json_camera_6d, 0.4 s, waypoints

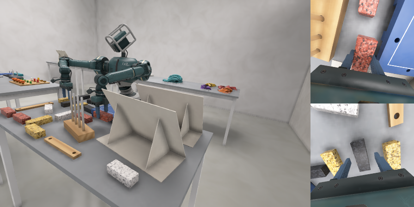R -704 -52 1211, -8 96 28, -83 -22 52, 70. L -318 68 907, -8 95 29, 52 -21 83, 45. Base. Camera 432, 8 -95 -29
{"right": {"position": [-0.704, -0.052, 1.211], "rotation": [-0.559, 0.191, -0.807, -0.826, -0.219, 0.520], "gripper": 0.070}, "left": {"position": [-0.318, 0.068, 0.907], "rotation": [-0.849, -0.213, 0.483, 0.522, -0.208, 0.827], "gripper": 0.045}, "base": [0.000, 0.000, 0.000]}

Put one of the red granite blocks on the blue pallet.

{"right": {"position": [-0.704, -0.052, 1.211], "rotation": [-0.559, 0.192, -0.807, -0.825, -0.220, 0.520], "gripper": 0.070}, "left": {"position": [-0.290, 0.020, 0.967], "rotation": [-0.854, -0.211, 0.476, 0.515, -0.208, 0.831], "gripper": 0.035}, "base": [0.000, 0.000, 0.000]}
